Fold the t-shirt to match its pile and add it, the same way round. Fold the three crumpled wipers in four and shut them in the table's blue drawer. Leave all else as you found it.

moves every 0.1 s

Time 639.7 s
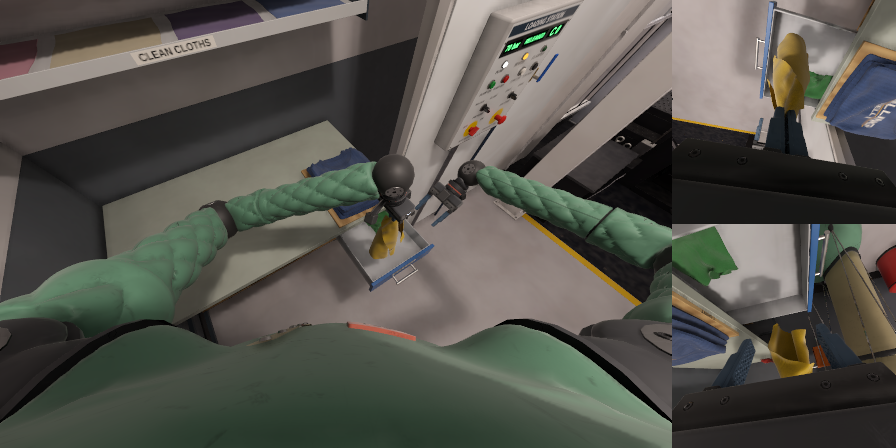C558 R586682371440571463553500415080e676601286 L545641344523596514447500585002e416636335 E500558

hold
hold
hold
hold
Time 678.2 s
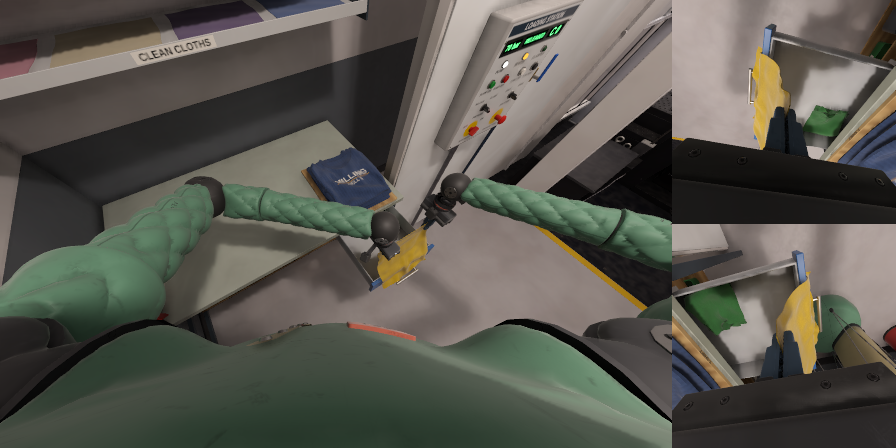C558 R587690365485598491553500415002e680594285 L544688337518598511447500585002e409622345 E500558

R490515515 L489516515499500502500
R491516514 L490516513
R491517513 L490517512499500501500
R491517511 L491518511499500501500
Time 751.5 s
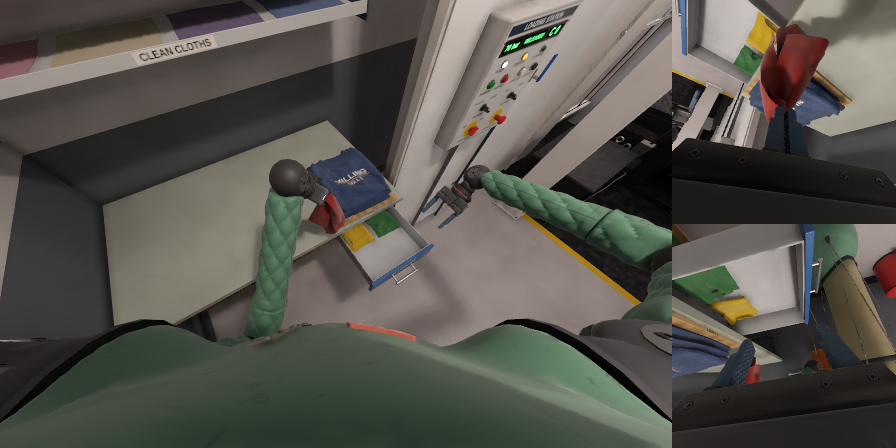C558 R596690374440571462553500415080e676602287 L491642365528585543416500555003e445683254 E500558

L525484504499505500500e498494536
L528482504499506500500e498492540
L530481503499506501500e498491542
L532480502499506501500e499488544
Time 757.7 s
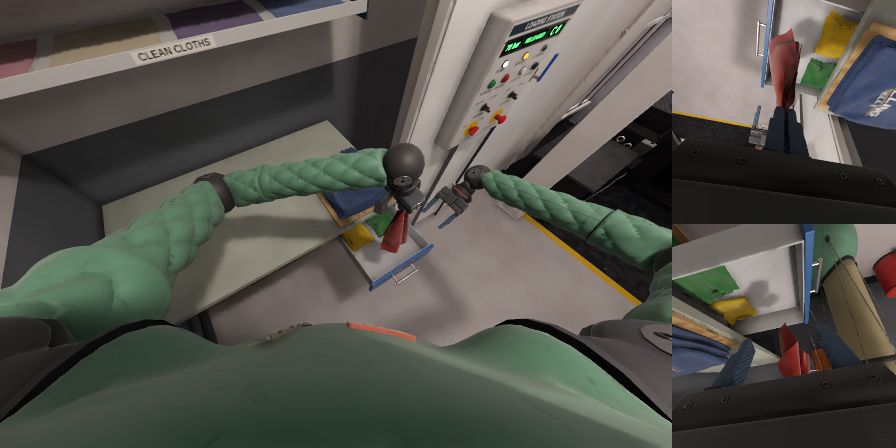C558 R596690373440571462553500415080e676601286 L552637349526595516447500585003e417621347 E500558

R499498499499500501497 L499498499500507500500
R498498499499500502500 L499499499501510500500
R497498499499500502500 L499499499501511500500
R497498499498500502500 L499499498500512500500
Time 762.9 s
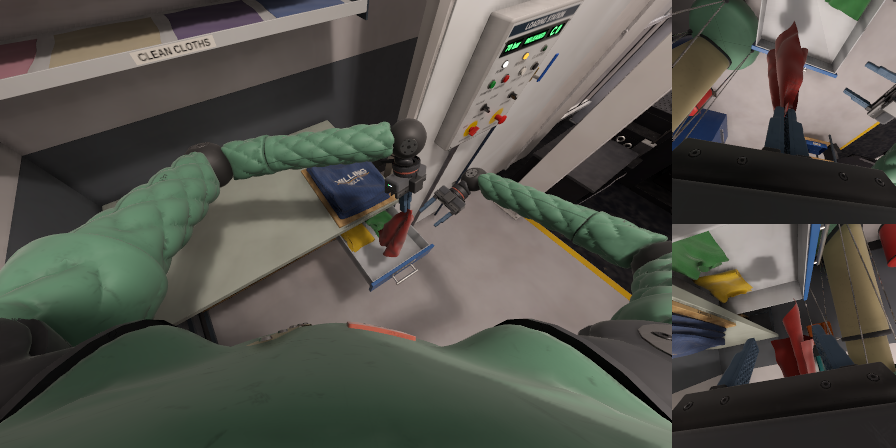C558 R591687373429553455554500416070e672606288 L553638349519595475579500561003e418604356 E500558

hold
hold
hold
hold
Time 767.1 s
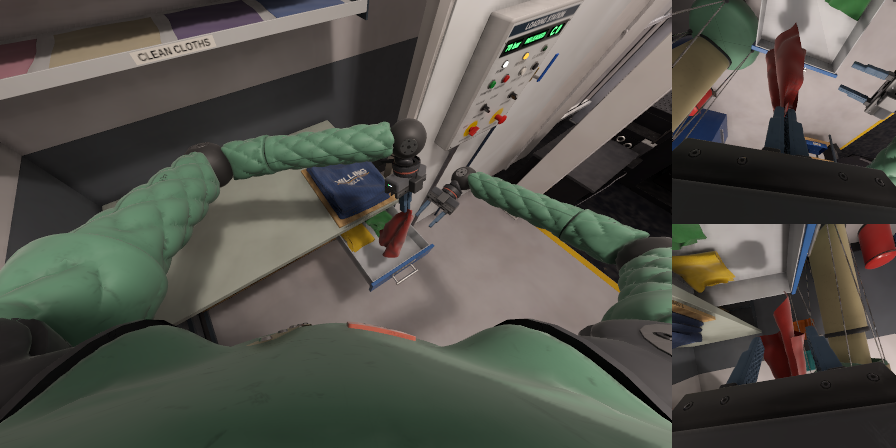C558 R585686368434548442566500425055e669609292 L553638349519595475579500561003e418603356 E500558

R482494487498491502496
R481494487498491502500
R481494487498490502497
R483494487497490502500
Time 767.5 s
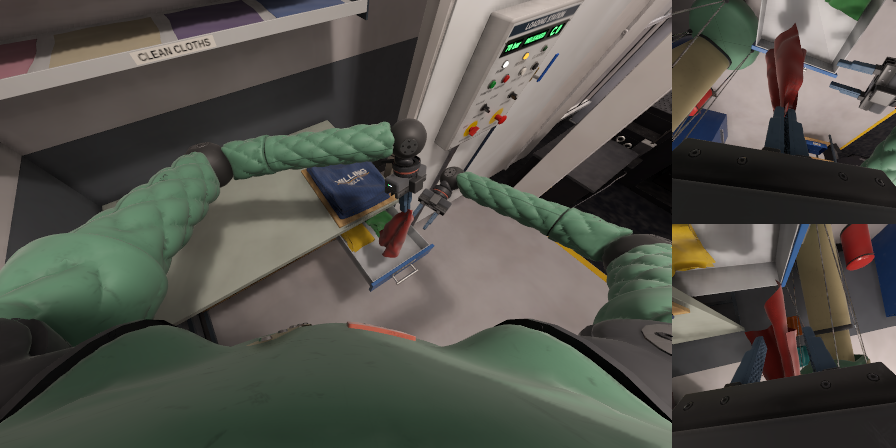C558 R578684363441545432576500435048e666612295 L553638349519595475579500561003e418603356 E500558

R483494488497491502496e486508516
R485495490498492502500e487506515
R488495491498492502496
R491496493498493501500
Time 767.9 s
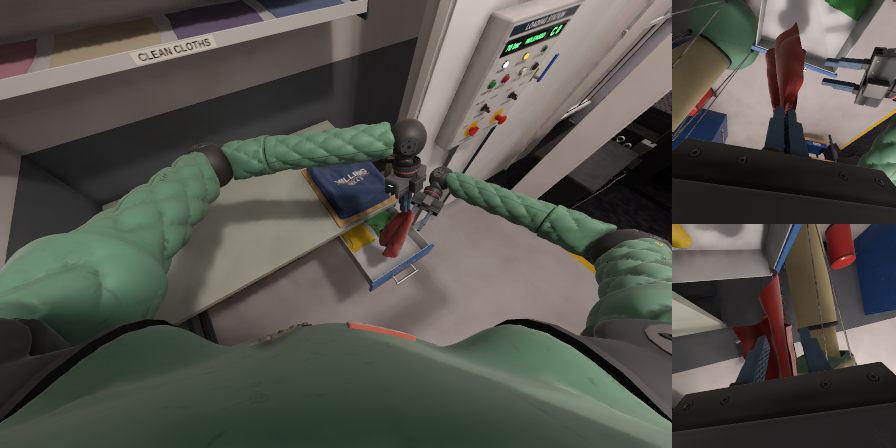C558 R573682359449540424583500444040e663613299 L554638348519595475579500561003e418603356 E500558

R494497495498495501500
R497498497499497501500
hold
hold
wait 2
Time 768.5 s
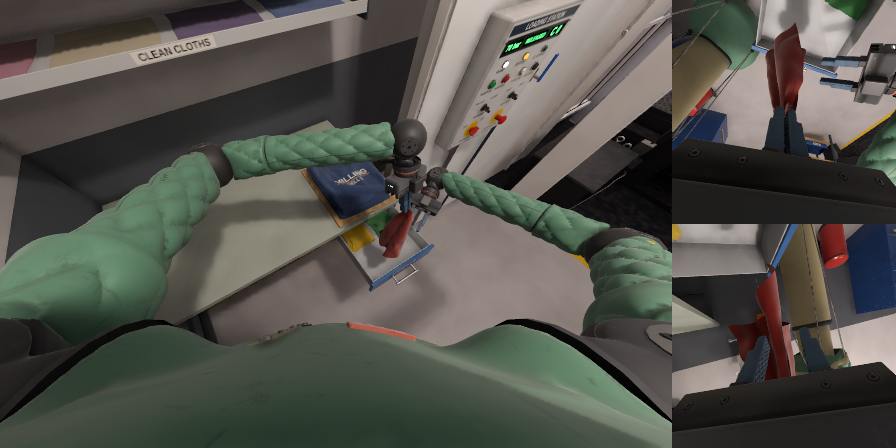C558 R572682358451539422585500447040e661614300 L554638348519595475579500561003e418604356 E500558

R498499500 L499498498501503500500
R497499500 L499498498501505500500
R496499501501501499500 L499498497500506500500
R495499501 L500498496500506500500
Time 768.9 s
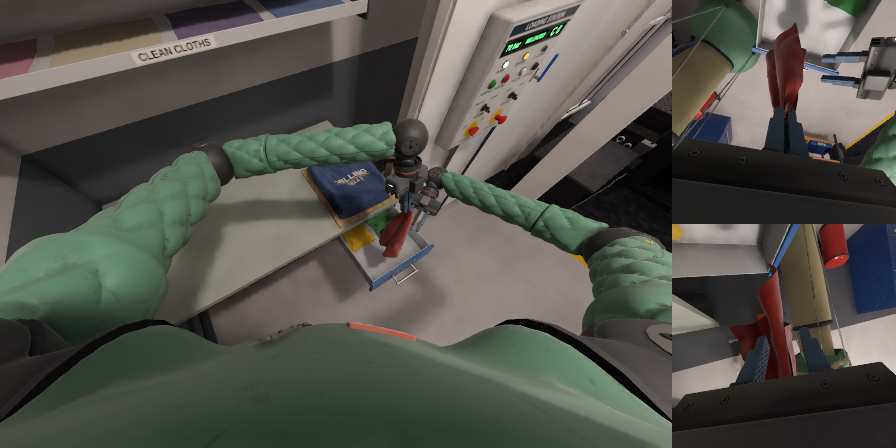C558 R571682359451539422585500447040e661615301 L554638348518595474583500556003e419603357 E500558

R494500502500501500500 L500497495500507500500
R493500503500501500500 L501497494500508500500
R493500503 L501497494500509500500
R492500504501502499500 L501497493500509500500
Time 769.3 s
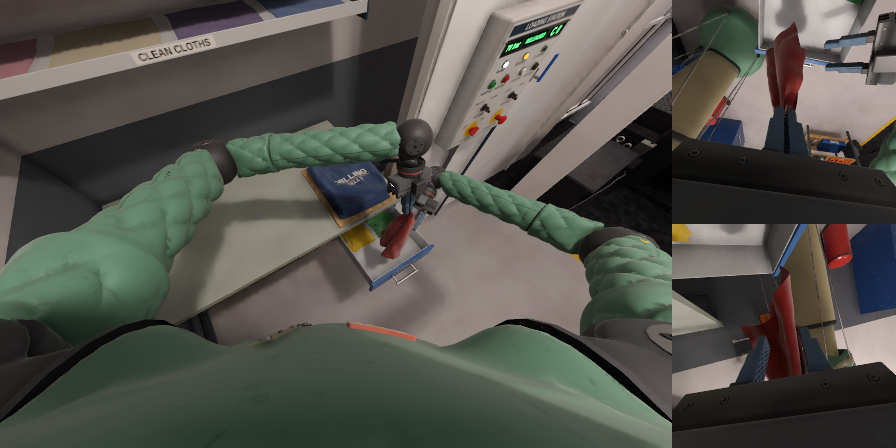C558 R569683360450539423584500446040e659616302 L554638346514595473588500547003e422602358 E500558

R491501504 L501497493500509500500
R491500504 L501497493500509500500
R491500504500501500500 L501497493500509500500
R492500504500502500500 L501497492500509500500
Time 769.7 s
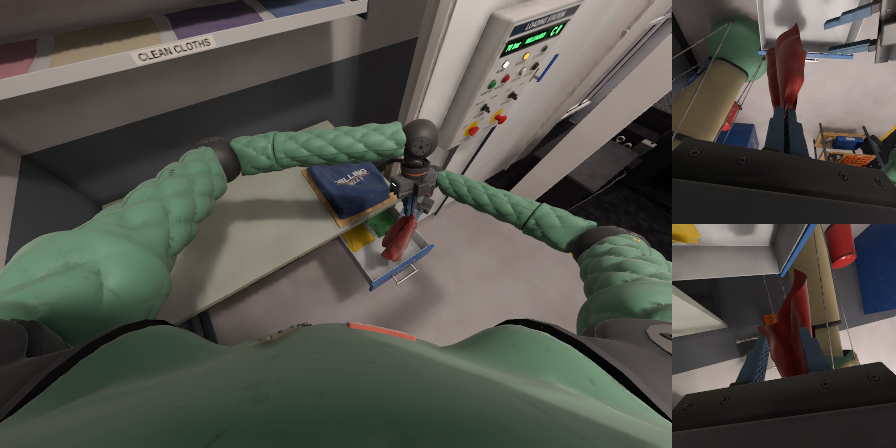C558 R565684363449540424583500444040e657617303 L555637344511595471594500535003e424601358 E500558

R492500503 L501497493500509500500
R493500502501501500500 L500497494500508500500
R493500502501501500500 L500497494500508500500
R495500502 L500498495500507500500
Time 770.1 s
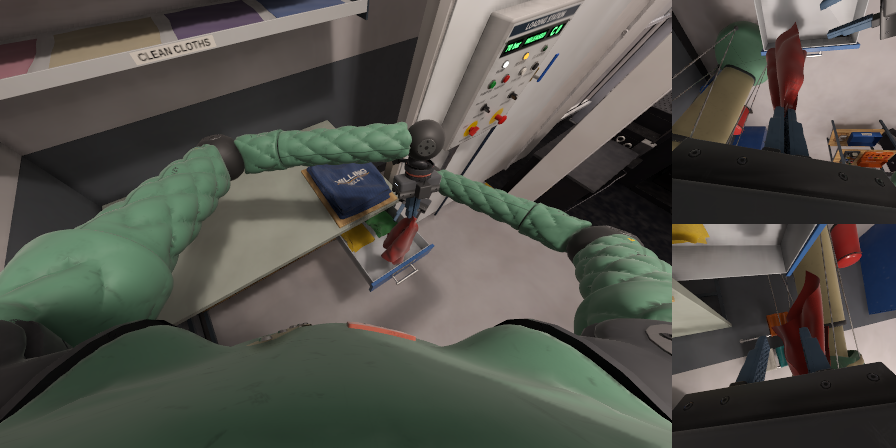C558 R563684364447540425582500443040e656618304 L556636341507595470597500523003e427600359 E500558

R496499501500501499500 L500498496500506500500
R497499501 L500498497500505500500
R498499500500501500500
hold
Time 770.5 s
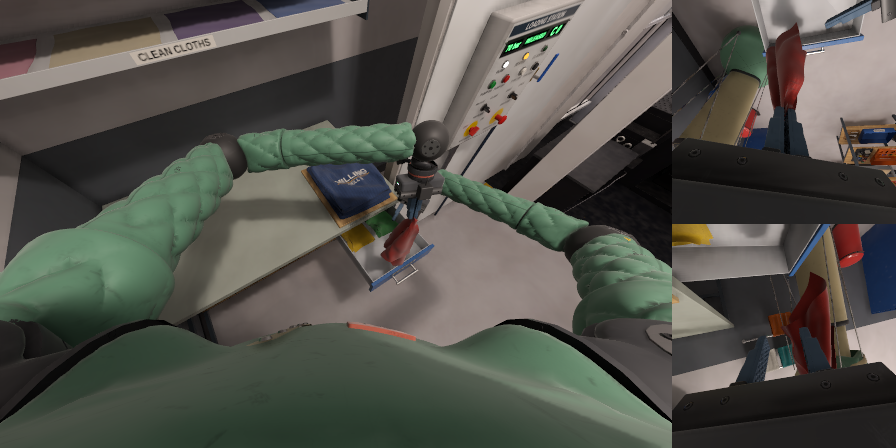C558 R562685365447541426581500442040e655619304 L556636341505595469599500516003e429599360 E500558

hold
hold
hold
hold
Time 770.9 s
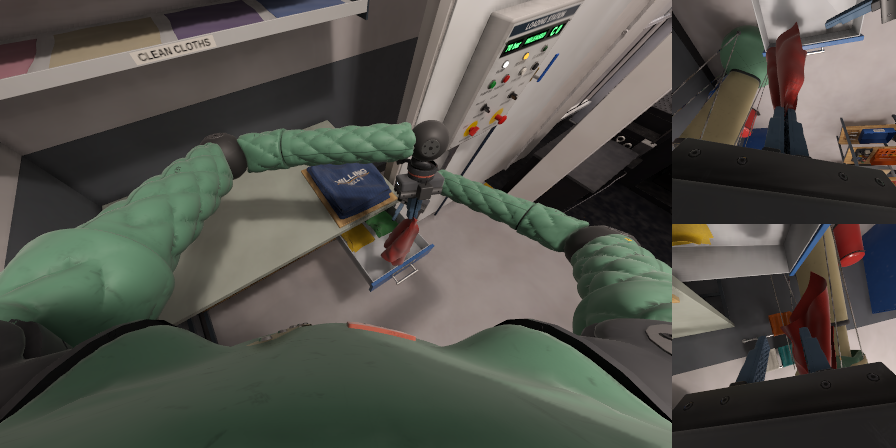C558 R562685365446540426581500441040e655619304 L556636341505595469599500517003e429599360 E500558

hold
hold
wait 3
R496498496500499500500
R492499493500498500500e493502508
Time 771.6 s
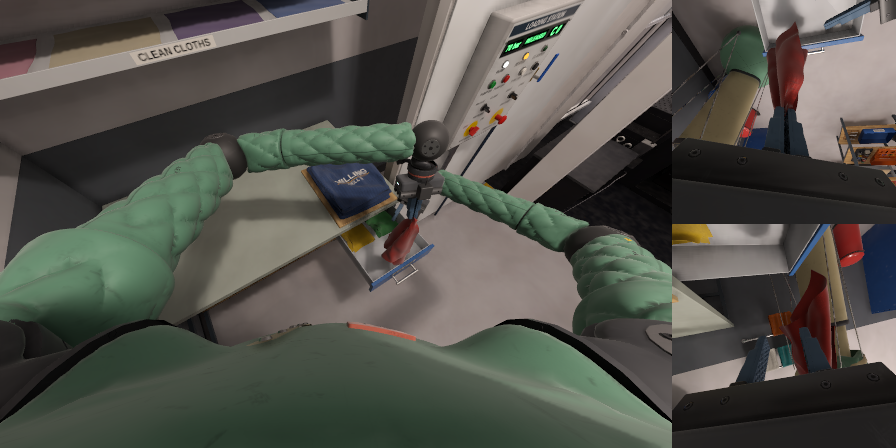C558 R561685364447540426581500442040e655619304 L556636341505595469599500517003e429599360 E500558

R488499489500497500500
R485499487500496500497
R485499486499496501500
R485499487499497501500
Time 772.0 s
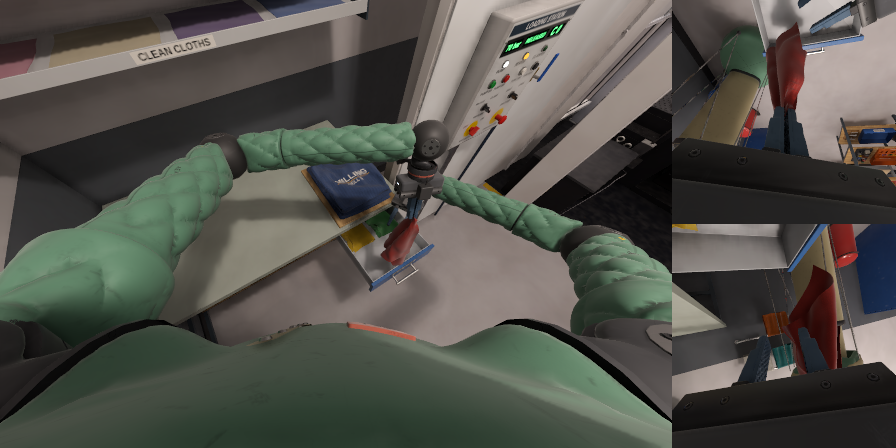C558 R556685359451539422584500446037e654620305 L556636341505595469599500517003e429599360 E500558

R488499488499498500500
R490500489
R492500489
R492500489500499501500
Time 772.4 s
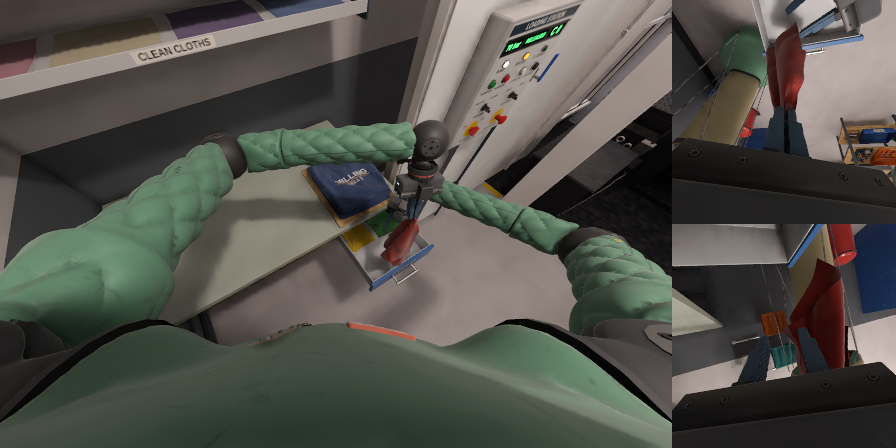C558 R552685355452539421585500448037e653621304 L556636341505595469599500517003e429599360 E500558

R493499488500499501497
R494499489
R495499490499500500497
R495500492
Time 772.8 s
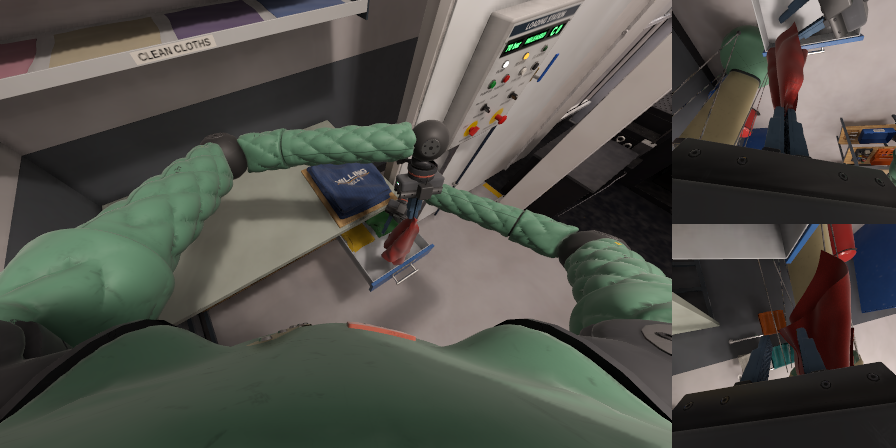C558 R550686351452538421586500448033e653622303 L556636341505595469599500517003e429599360 E500558

R496500494
R498499495
Re497499506
Le501496502
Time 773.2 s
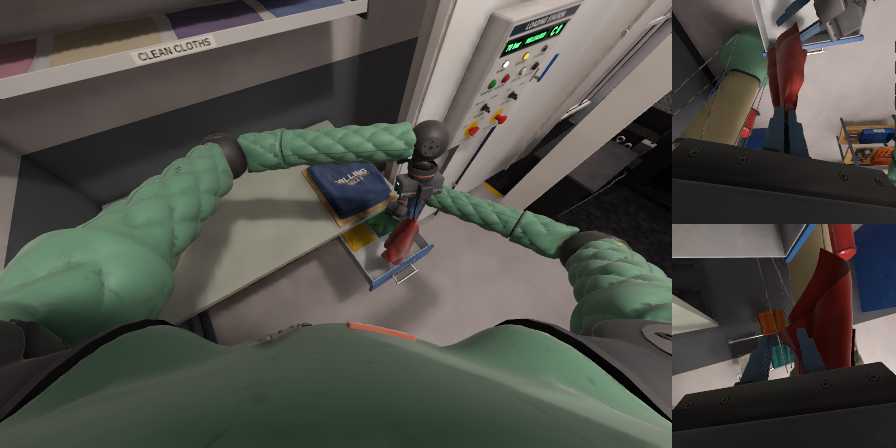C558 R549686350452538421586500448033e654622303 L556636341505595469599500517003e429599360 E500558

hold
hold
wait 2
R498498499
hold
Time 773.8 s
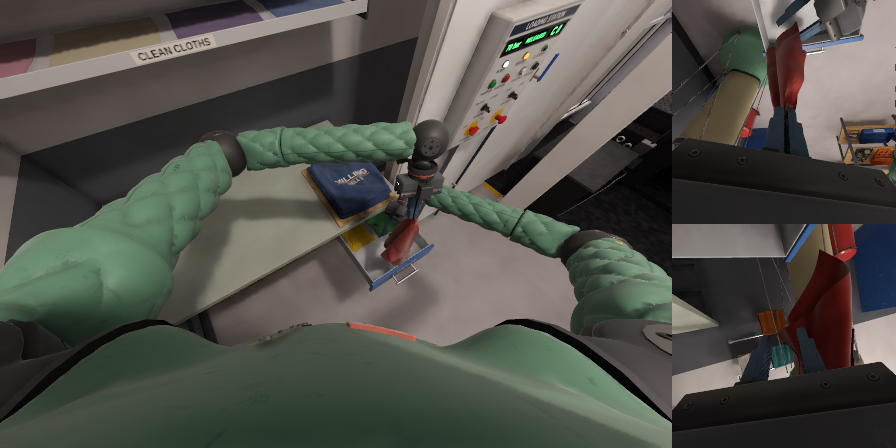C558 R549686350452537421586500448033e654622303 L556636341505595469599500517003e429598360 E500558

hold
hold
R499499499500500500495
hold
R499498499500499500496
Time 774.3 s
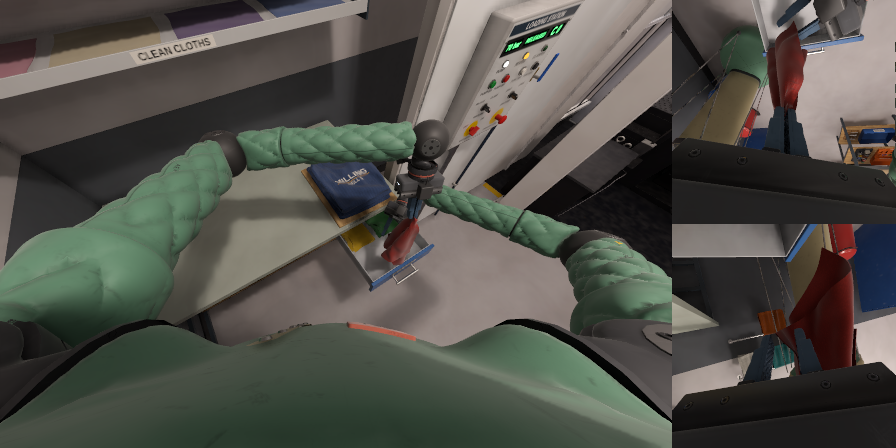C558 R549686350452537421586500448028e654622303 L556636341505595469599500517003e429598360 E500558

hold
R499498498500500500495
R500499498
R501499498500500500495
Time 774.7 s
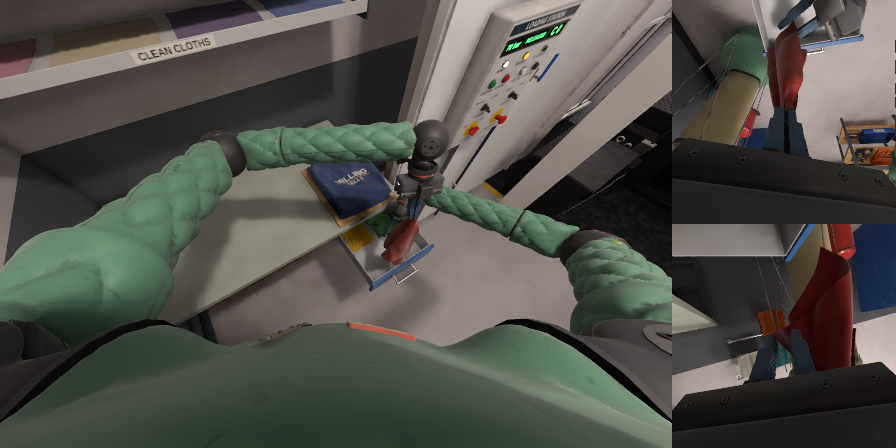C558 R549686349453537420586500449019e654622303 L556636341505595469599500517003e429598360 E500558

hold
R500499498500500500495
hold
R499498498501500500497
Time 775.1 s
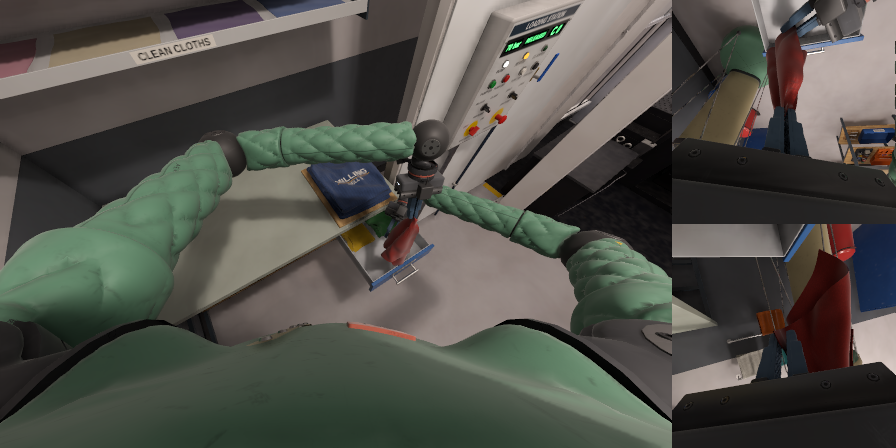C558 R550686349452537420586500449009e654622303 L556636341505595469599500517003e429598360 E500558

R499498498
R499499498500500499497
R499499499
hold
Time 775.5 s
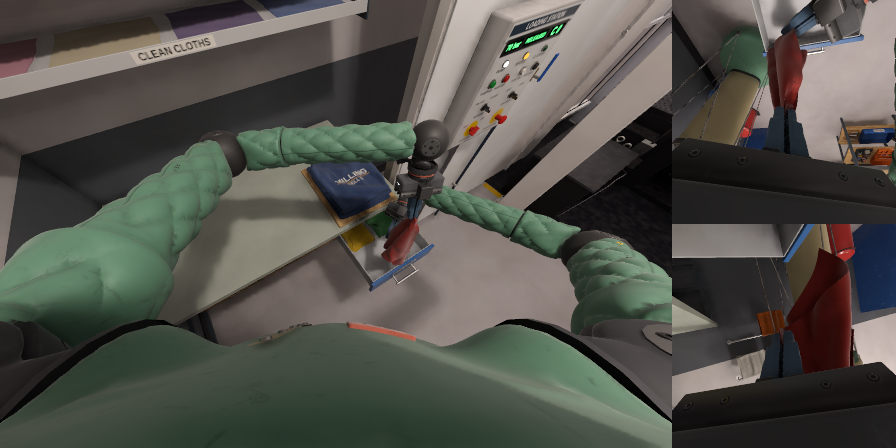C558 R550686349453538420586500449002e654622303 L556636341505595469599500517003e429598360 E500558

R499498499500500500504
hold
hold
hold
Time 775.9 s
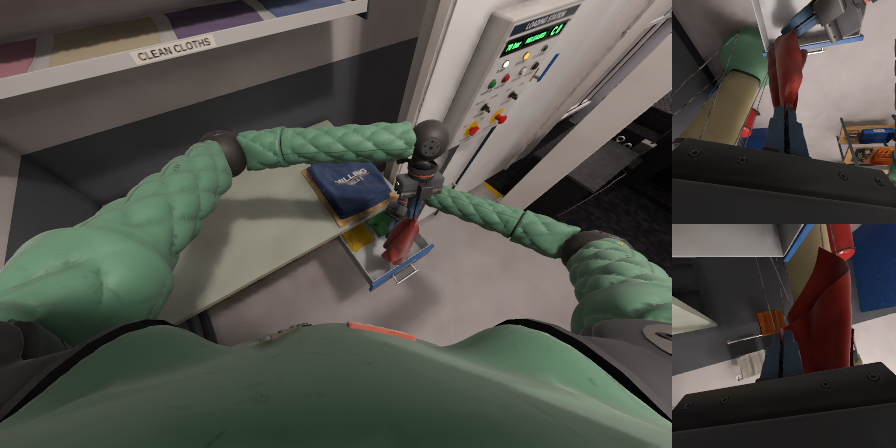C558 R550686349453537420586500449002e654622303 L556636341505595469599500517003e429598360 E500558

hold
hold
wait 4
R503498502502502499500 L498499498501499500500
R507497505504504498500 L498499498501498500500
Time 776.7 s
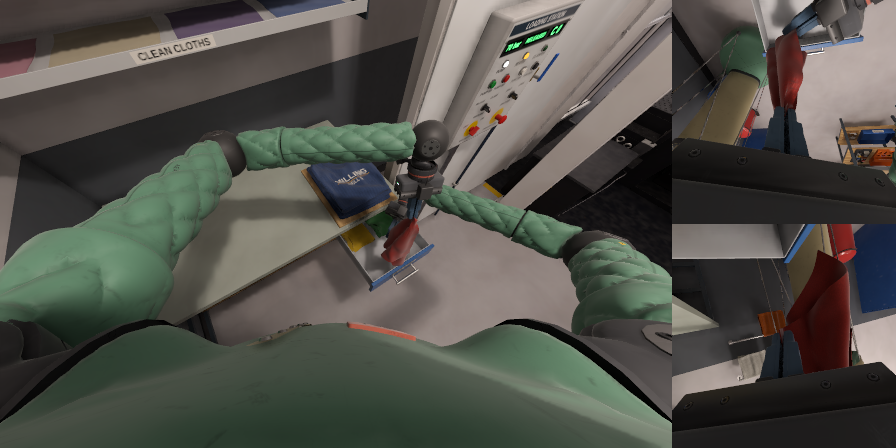C558 R551685350452539422585500447002e655621302 L556636341505595470598500518003e429598360 E500558

R513495510506505496500 L497500498500497499500
R517494513506505495500 L497501498500496499500
R520492515507505495500 L496501498500495500500
R520491516507506495500 L496501498500495500500
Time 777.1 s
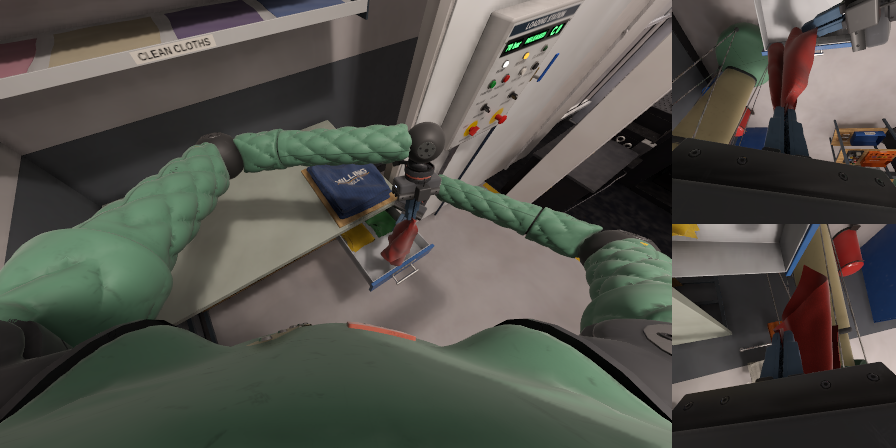C558 R558683356449549429581500441002e660617300 L555637340507595470597500524003e427599360 E500558

R520490516508507495500 L496502498500494500500
R517490513507506494500 L496502498500494500500
R514489509508505493500 L495502498500492500500
R511486507509505493500 L495502498499491500500
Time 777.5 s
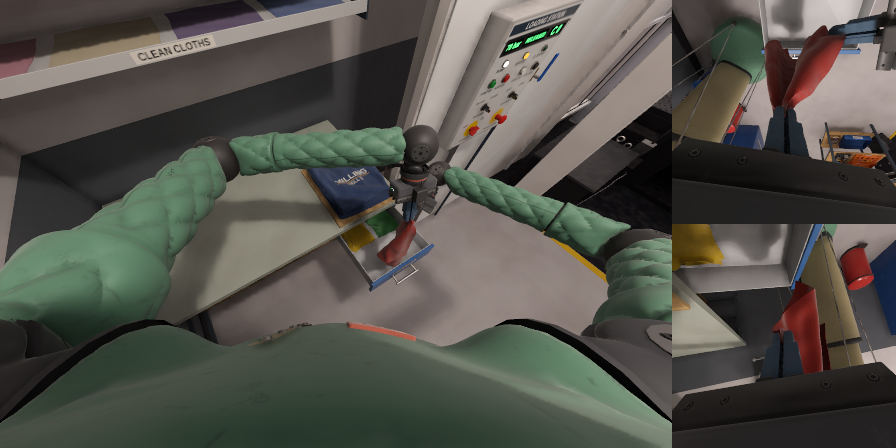C558 R564680361448559438576500435002e665610297 L554638340510595471595500532003e423600359 E500558

R511483505509505492500e513481496 L494503497499489499500
R511481504509505491500 L494503497499489499500
R512478504510505491500 L493505498499488499500
R511477502510505491500 L493505498499487499500
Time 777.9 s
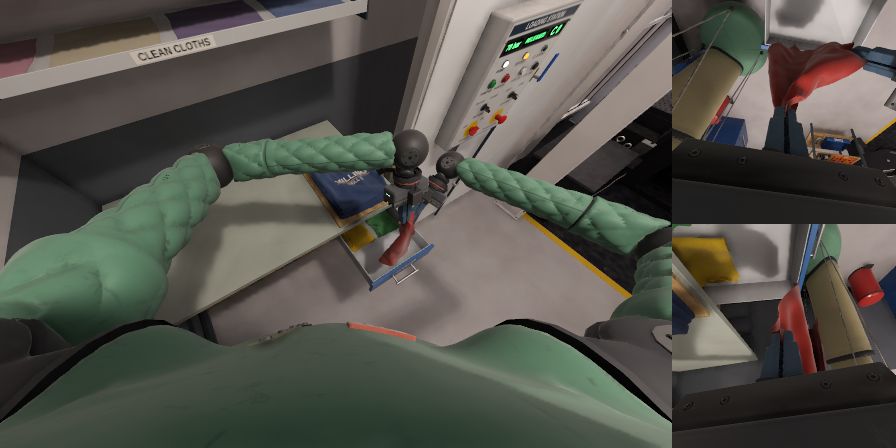C558 R570672363453575453571500429002e672601294 L552641340516594471587500549003e419604356 E500558

R510476501509505490500 L492506497499487499500
R508477501509505490500 L492506498499487499500
R507478501509505490500 L492506498498486499500
R506477500509504490500 L492506498498486499500
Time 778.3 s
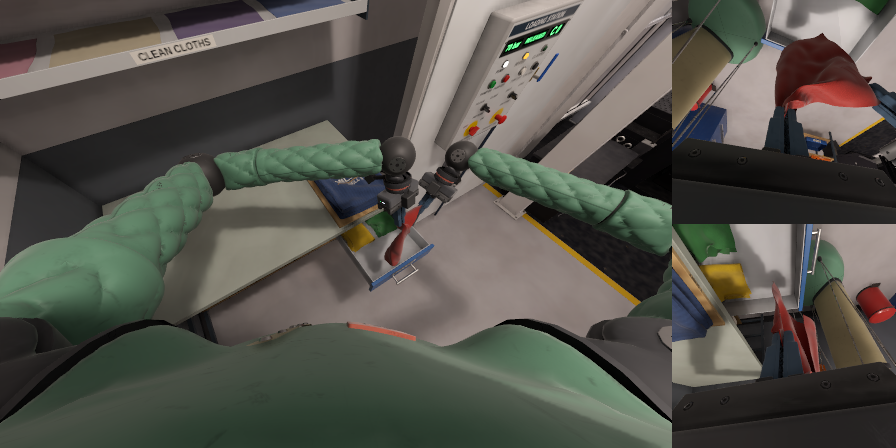C558 R574663364462586467565500424002e678593290 L549644339523594473576500565003e412609353 E500558

R504478499508504490500 L491507498499486499500
R503478499509504489500 L492507498499486499500
R503478499509504489500 L492507498499486498500
R503477498509503488500 L492507499499485498500
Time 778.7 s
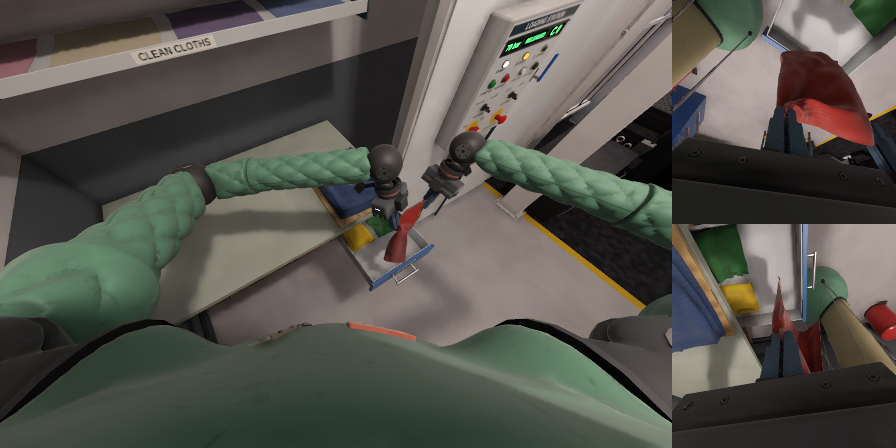C558 R576654364474595481561500421002e681587288 L546647339530593477561500579003e406613349 E500558

R502477498509503488500 L493508497499486498500
R501477499509504487500e500490508 L493507498499486498500
R502478499508504487500 L493508498499486498500
R501479499508503488500 L493508499499486498500
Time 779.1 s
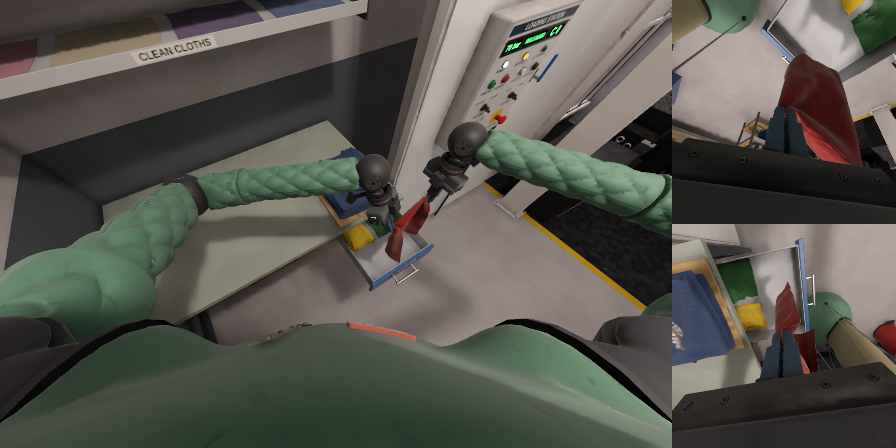C558 R577646364489599492557500418002e682583290 L544650339536592482546500589003e400619343 E500558

R501482499507503489500 L495508499499487498500
R501484499507503490500 L496507498499487499512
R500488499506502491500 L496507499500487499500
R500492498504502492500 L497507499500488498521
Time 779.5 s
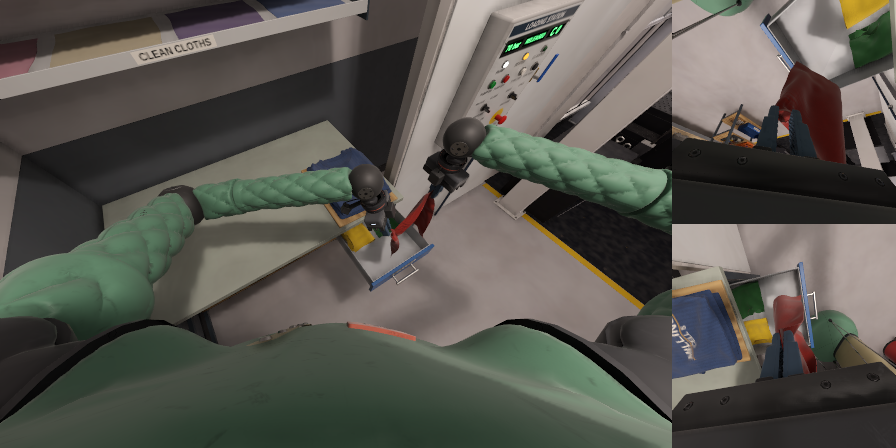C558 R578640364505600503554500416002e681581293 L542655339541590489526500597025e396623338 E500558

L497507499500488497500
R498497499501501498500 L496508498500488497507
L495509498500488497500
R499498499 L494511497499489496507
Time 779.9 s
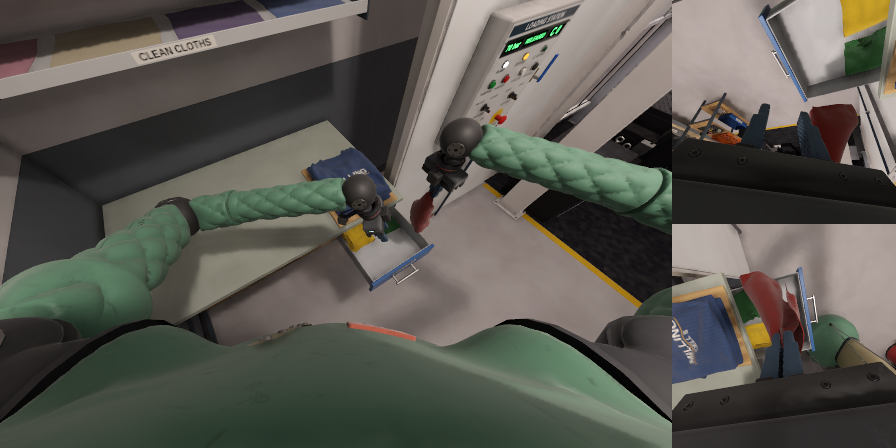C558 R578640364508600504553500415002e680582294 L541658339546589495511500599037e392629333 E500558

L492513496500489495500
L491513495500489495506
L491513496500489495500
L494513498501489495503
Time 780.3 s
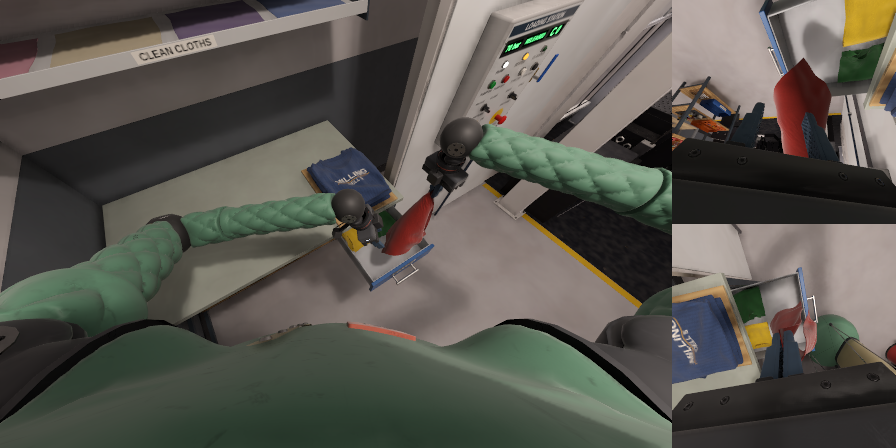C558 R578639365508600504553500415002e680582294 L538664338553585503493500600053e386636323 E500558

R499499499 L497514499501490494500
L499514499501491494500
L500514500501491494500
L501514500501491494505
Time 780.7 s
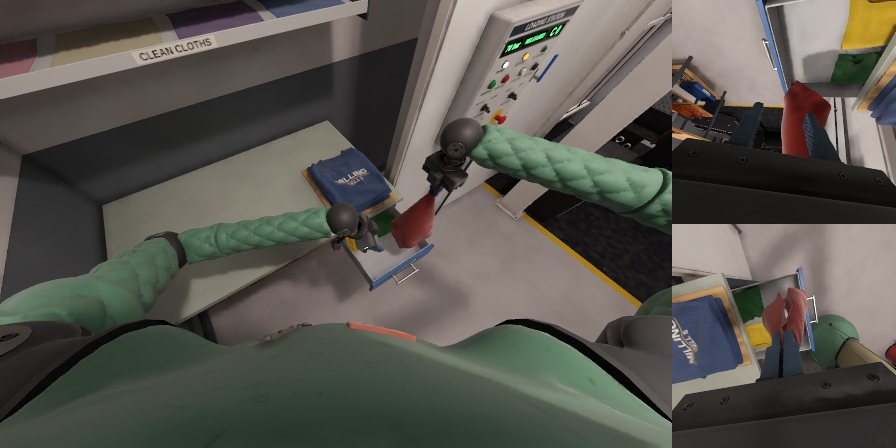C558 R578640365508600504553500415002e680582294 L538670338558581511481500598053e383643313 E500558

L501515501502491494500
L501516501502491493500
L502516502502490493500
L502515502503491494505
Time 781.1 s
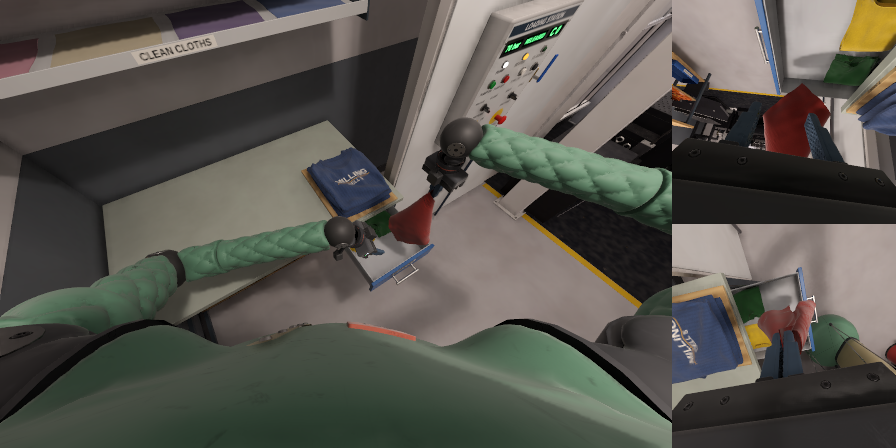C558 R578640365508600504553500415002e680582295 L539678339563574522467500594063e382650303 E500558

L503515502503491494500
L503513502503491494500
L502512502503492494500
L502511502503493494505
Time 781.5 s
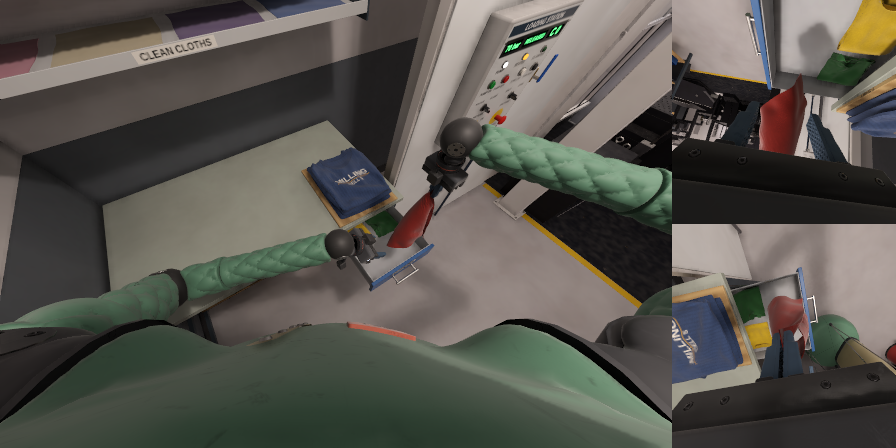C558 R578640365508600504553500415002e680582295 L540684341566568532456500590068e383657292 E500558

L502509502503493495500
L501507501502493495500
L500504500502494496500
L499503499502495497500
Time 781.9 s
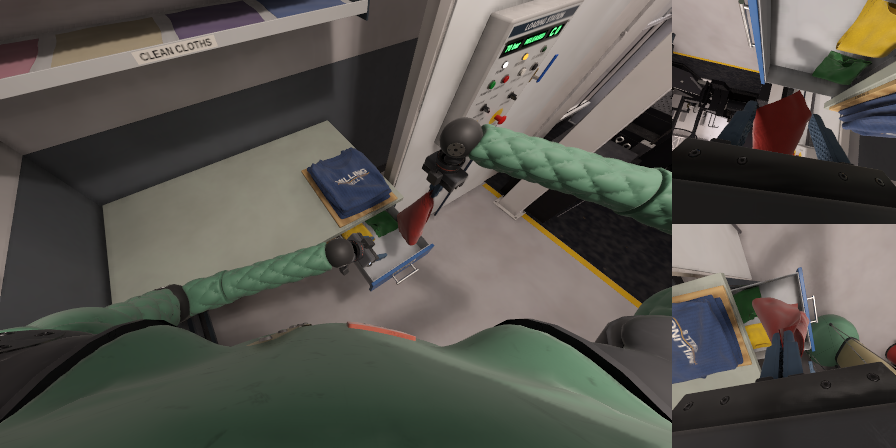C558 R578640365508600504553500415002e680582295 L541687341567563540448500586068e384662282 E500558

L500500499502497498500
L499500499501499499503
hold
hold
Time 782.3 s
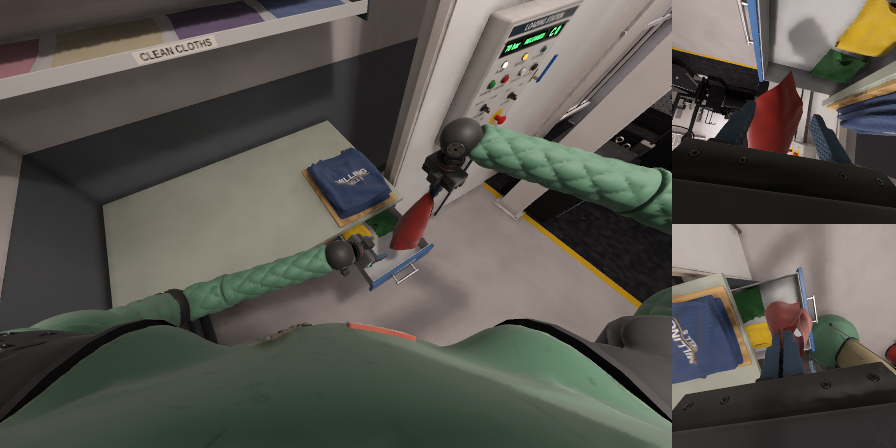C558 R578640365508600504553500415002e680582295 L541687342567561542447500585071e385664279 E500558

hold
hold
hold
hold
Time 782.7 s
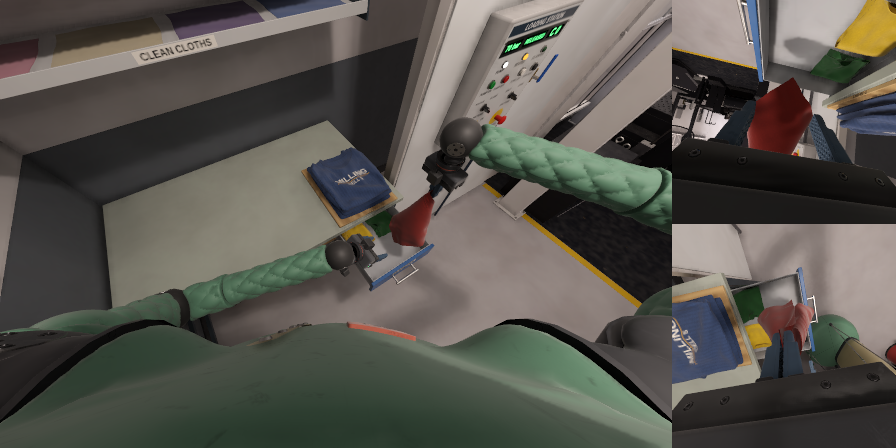C558 R578640365508600504553500415002e680582295 L541687341567561542447500585071e385664279 E500558

R499499498
hold
R499499498
hold
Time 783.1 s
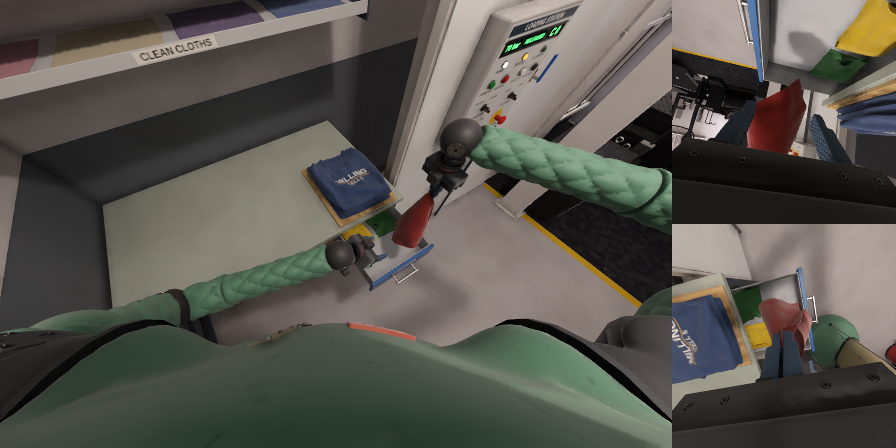C558 R578640365508600504553500415002e680582295 L541687342567561542447500585071e385664279 E500558

hold
hold
hold
hold
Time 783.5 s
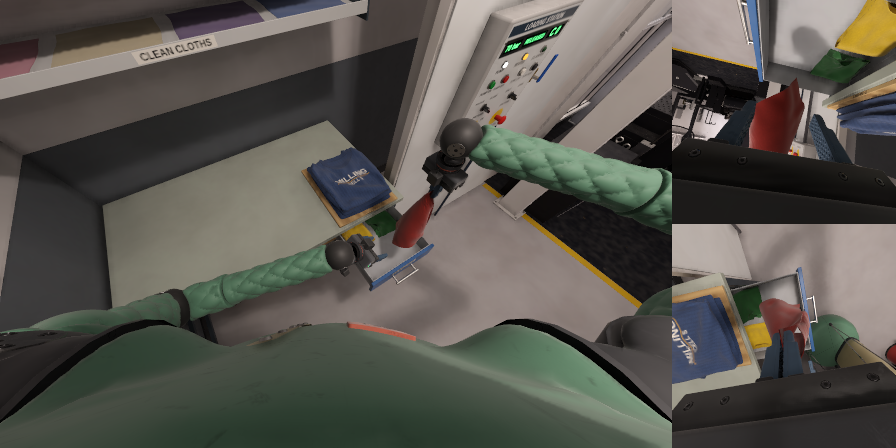C558 R578640365508600504553500415002e680582295 L541687342567561542447500585071e385664279 E500558

hold
hold
hold
hold
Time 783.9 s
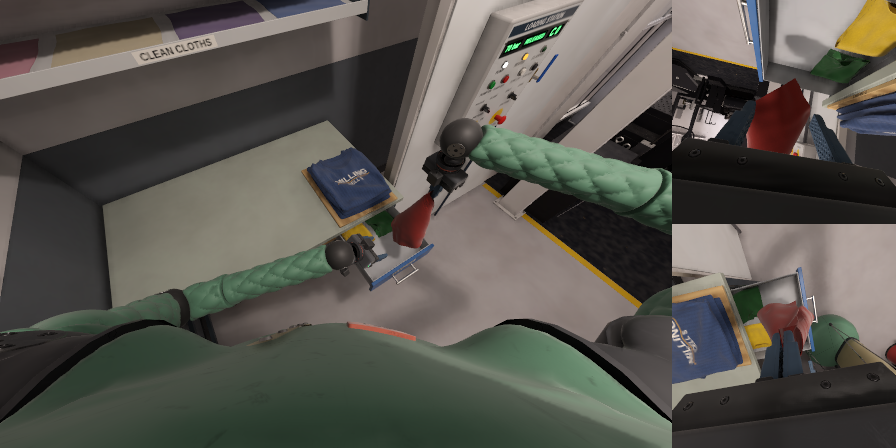C558 R578640365508600504553500415002e680582295 L541687342567561542447500585071e385664279 E500558

hold
hold
hold
hold
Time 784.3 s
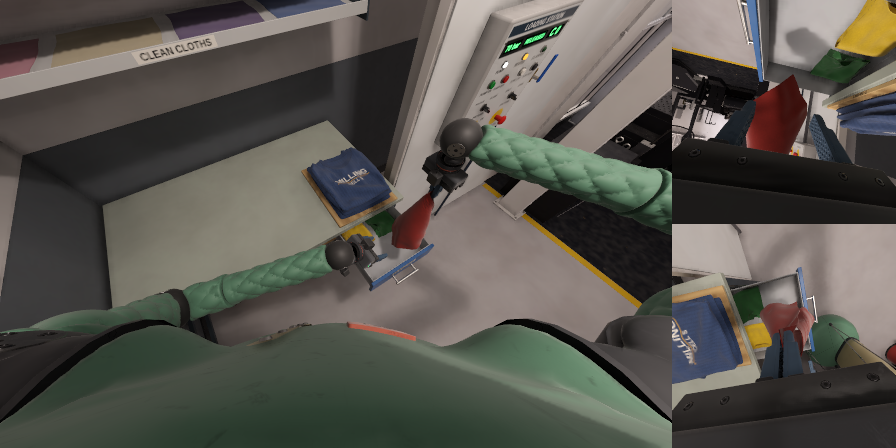C558 R578640365508600504553500415002e680582295 L541687342567561542447500585071e385664279 E500558

hold
hold
hold
hold
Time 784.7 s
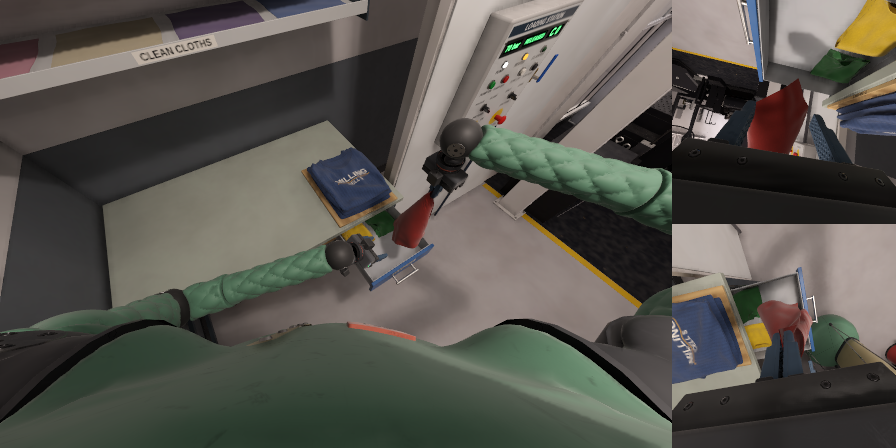C558 R578640365508600504553500415002e680582295 L541687342567561542447500585071e385664279 E500558

hold
hold
hold
hold
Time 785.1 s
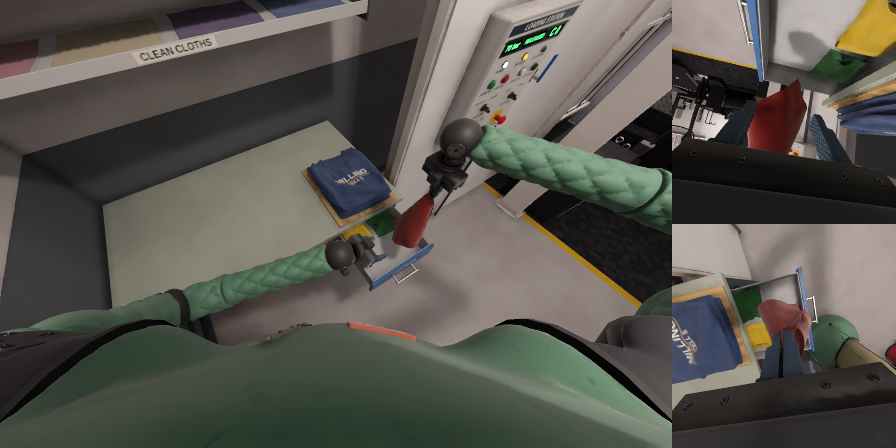C558 R578640365508600504553500415002e680582295 L541687342567561542447500585071e385664279 E500558

hold
hold
hold
hold
